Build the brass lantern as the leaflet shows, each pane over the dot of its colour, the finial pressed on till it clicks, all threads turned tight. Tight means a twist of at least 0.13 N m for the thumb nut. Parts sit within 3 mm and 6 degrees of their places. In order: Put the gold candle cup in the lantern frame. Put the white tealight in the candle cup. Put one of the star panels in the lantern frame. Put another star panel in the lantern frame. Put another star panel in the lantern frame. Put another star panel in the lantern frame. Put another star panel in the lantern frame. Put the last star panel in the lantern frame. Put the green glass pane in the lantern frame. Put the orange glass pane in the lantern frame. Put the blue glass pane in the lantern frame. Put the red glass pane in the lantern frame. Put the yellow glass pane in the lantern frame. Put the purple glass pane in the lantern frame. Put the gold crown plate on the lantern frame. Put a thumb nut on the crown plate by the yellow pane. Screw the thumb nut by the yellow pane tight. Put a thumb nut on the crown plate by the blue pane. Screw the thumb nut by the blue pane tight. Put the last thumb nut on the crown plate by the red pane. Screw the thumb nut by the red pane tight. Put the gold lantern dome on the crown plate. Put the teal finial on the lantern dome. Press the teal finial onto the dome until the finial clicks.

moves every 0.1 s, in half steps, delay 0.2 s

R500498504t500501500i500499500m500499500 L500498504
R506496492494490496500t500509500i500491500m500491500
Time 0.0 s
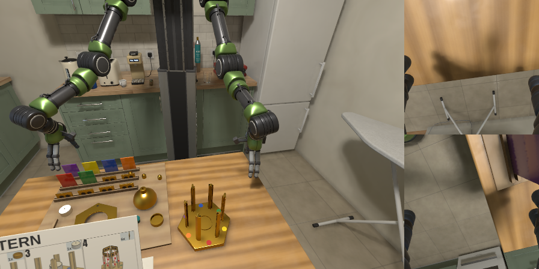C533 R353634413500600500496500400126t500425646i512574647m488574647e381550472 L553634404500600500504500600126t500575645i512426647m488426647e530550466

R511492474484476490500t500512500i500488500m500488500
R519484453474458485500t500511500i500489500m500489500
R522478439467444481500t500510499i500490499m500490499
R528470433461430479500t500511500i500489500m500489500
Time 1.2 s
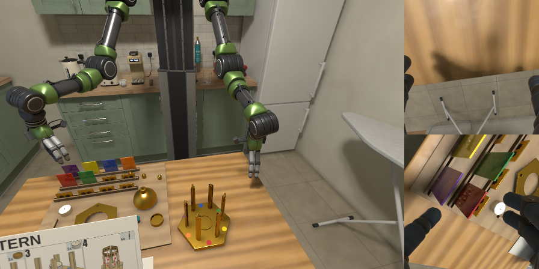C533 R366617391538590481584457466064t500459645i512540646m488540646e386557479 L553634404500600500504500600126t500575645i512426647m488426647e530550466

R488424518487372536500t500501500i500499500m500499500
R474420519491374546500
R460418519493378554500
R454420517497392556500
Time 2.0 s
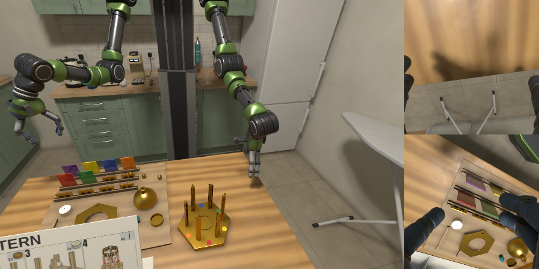C533 R359594395503600504568495574061t500460646i512539647m488539647e390562486 L553634404500600500504500600126t500575645i512426647m488426647e530550466

hold
hold
hold
B500500501
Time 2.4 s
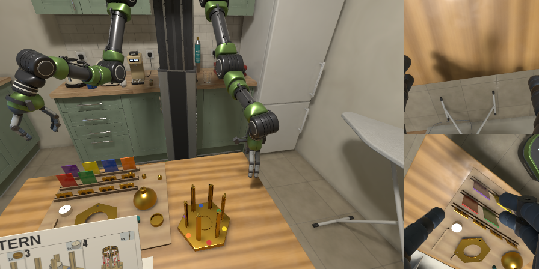C533 R357592395495600504560499580061t500460646i512539647m488539647e391563487 L553634404500600500504500600126t500575645i512426647m488426647e530550466

B503502509
B507505523
B511508539
B514511552
B518514563
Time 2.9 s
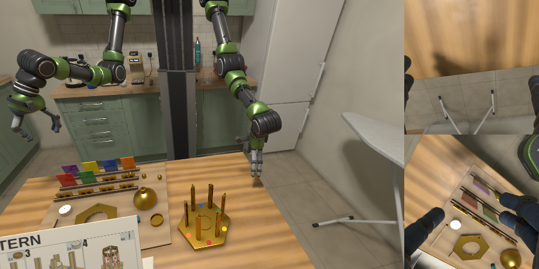C533 R361592392496600504558499581061t500460646i512539647m488539647e393563484 L557633406500600500502500600126t500575645i512426647m488426647e533550467

B520516571
B521517576
B521517577
B520516574
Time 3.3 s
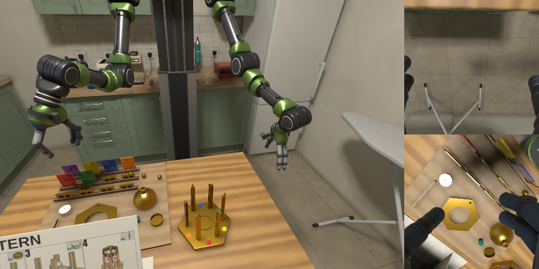C533 R395592370495600503543499590061t500460646i512539647m488539647e411563466 L586634418500600500484500599126t500575645i512426647m488426647e552550474

B518515567
B516513558
B513510546
B509506531
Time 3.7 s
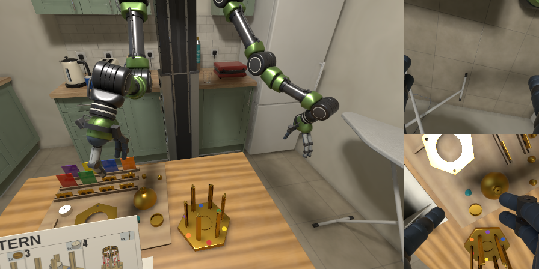C533 R446592351494600502522499598061t500460646i512539647m488539647e441563448 L621634441500600500462500593126t500575645i512426647m488426647e576551490

B504503515
hold
hold
hold
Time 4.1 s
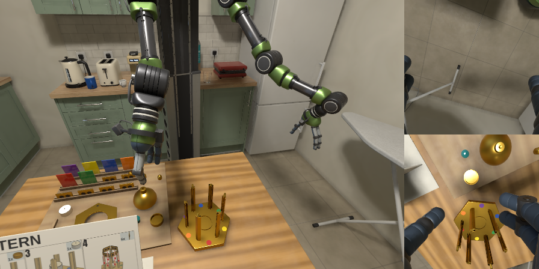C533 R465592348493600502514499599061t500460646i512539647m488539647e449563445 L631634451500600500455500589126t500575645i512426647m488426647e581551495

hold
hold
hold
hold
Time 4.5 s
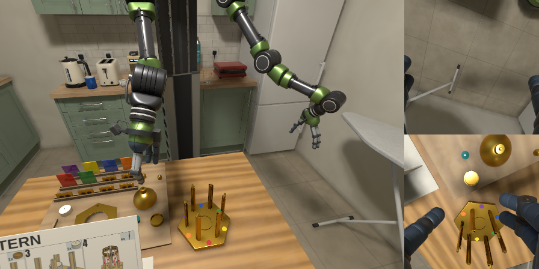C533 R463592348494600502514499599061t500460646i512539647m488539647e449563444 L630634451500600500455500589126t500575645i512426647m488426647e581550494

hold
hold
hold
hold
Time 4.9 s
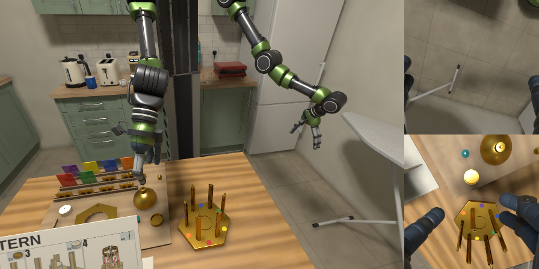C533 R464592348494600502514499599061t500460646i512539647m488539647e449563445 L631634451500600500455500589126t500575645i512426647m488426647e581550494

hold
hold
R500504502e502504496 L498504502e504500496
R498518502e502518496 L498516502e504514496
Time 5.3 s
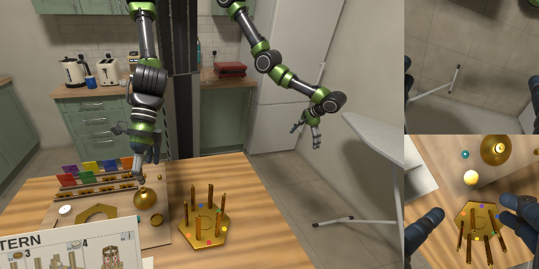C533 R463592348494600502514499599061t500460646i512539647m488539647e449563444 L630634451500600500455500589126t500575645i512426647m488426647e581550494

R498536504e502536496 L498534504e504532496
R498554502e500550498 L498552502e506542494
R498568502e500556500 L498568502e510544490
R498566502e500556498 L498566502e508546490
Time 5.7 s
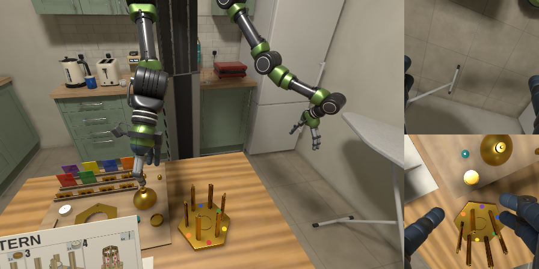C533 R463595348494600502514499599061t500460646i512539647m488539647e449567445 L630637451500600500455500589126t500575645i512426647m488426647e581555494

R498562502e500556498 L498560502e506548494
R498556502e502554496 L498556502e504550496
R498554502e502554496 L498554504e504552496
R498554502e502554496 L498554504e504552496
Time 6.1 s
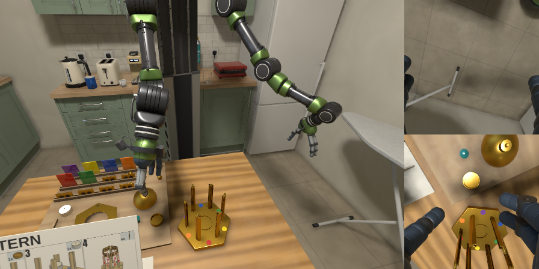C533 R463606348494600502514499599061t500460646i512539647m488539647e449576445 L630648451500600500455500589126t500575645i512426647m488426647e581563494

R500554502e502554496 L498554502e504552496
R500548502e502554494 L498548502e500556498
R500534502e502546492 L498534502e498552500
hold
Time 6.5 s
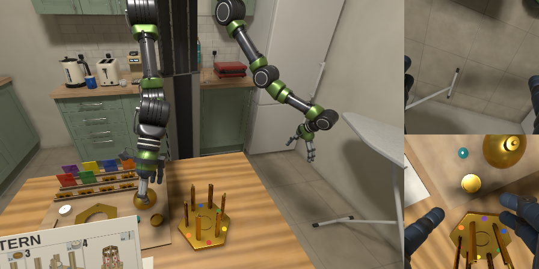C533 R463614348494600502514499599061t500460646i512539647m488539647e449583445 L630656451500600500455500589126t500575645i512426647m488426647e581570494

hold
R498500502
hold
hold
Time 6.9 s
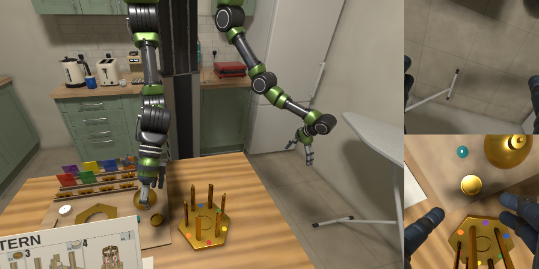C533 R463618348494600502514499599061t500460646i512539647m488539647e449589444 L630660451500600500455500589126t500575645i512426647m488426647e581577494

hold
R498540500
R496578498
R494608498
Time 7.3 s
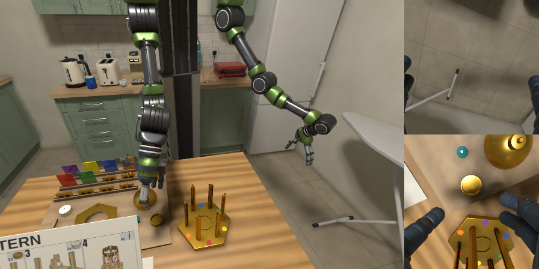C533 R463618348494600502514499599061t500460646i512539647m488539647e449589444 L630660451500600500455500589126t500575645i512426647m488426647e581577494

R494608498498500500500
R496578500
R498544502
hold
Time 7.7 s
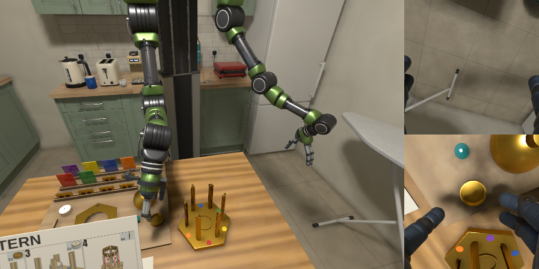C533 R463635347493600502514499599061t500460646i512539647m488539647e448591447 L630660451500600500455500589126t500575645i512426647m488426647e581577494

hold
hold
hold
hold
hold
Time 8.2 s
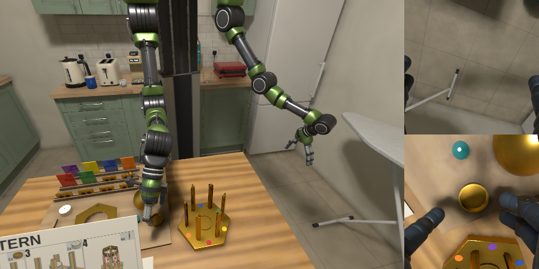C533 R463637347494600501514500599061t500460646i512539647m488539647e448591448 L630660451500600500455500589126t500575645i512426647m488426647e581577494

R498498502
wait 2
R498522504
R498546504500500498500
R500564504
R500562504
R500544504
hold
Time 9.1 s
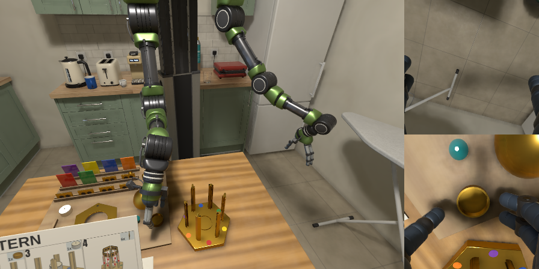C533 R463643347494600501514500599061t500460646i512539647m488539647e447592448 L630660451500600500455500589126t500575645i512426647m488426647e581577494

hold
R498500502t500504500i500496500m500496500
Rt500512500i500488500m500488500
Rt500512500i500488500m500488500
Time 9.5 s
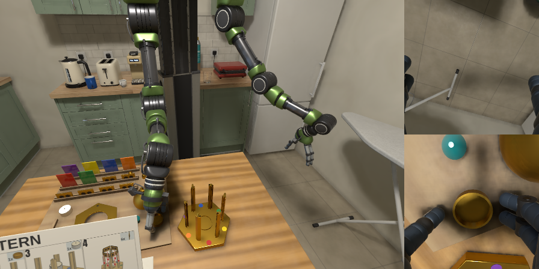C533 R463648348494600501514500599061t500460646i512539647m488539647e447592449 L630660451500600500455500589126t500575645i512426647m488426647e581577494

Rt500512500i500488500m500488500
Rt500512500i500488500m500488500
Rt500503499i500498499m500498499
Rt500508497i500495498m500495498
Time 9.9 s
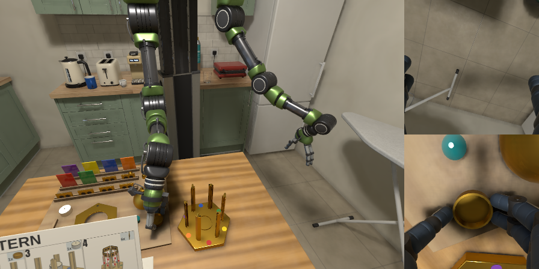C533 R463648348494600501514500599039t500472646i512528647m488528647e447592449 L630660451500600500455500589126t500575645i512426647m488426647e581577494

Rt500513495i500492497m500492497
Ri500491497m500491497
Rt500513496i500488497m500488497
hold
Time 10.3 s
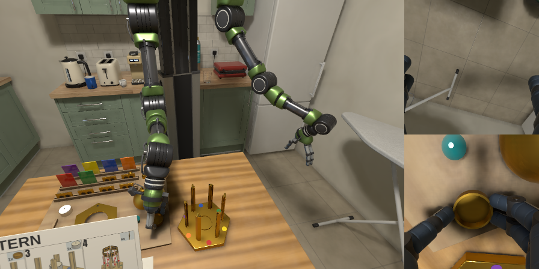C533 R463648348494600501514500599038t500473645i512528647m488528647e447592449 L630661451500600500455500589126t500575645i512426647m488426647e581577494

hold
R500464502
R502428502500498500500
R514386500500496500500
R526362499500492500500
